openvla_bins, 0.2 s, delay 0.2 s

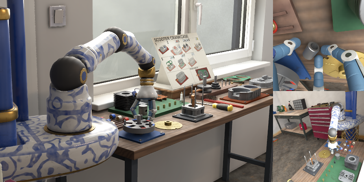R 48 125 1956, 2 100 -3, 99 -1 12, 32, tips 0 -45 147, 12 6 147, -12 7 147. Base. Camera 567, 1 -98 -22

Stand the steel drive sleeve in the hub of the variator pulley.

128 128 128 128 128 128 37 128 135 128 124 127 127 131 126 127 128 128 128
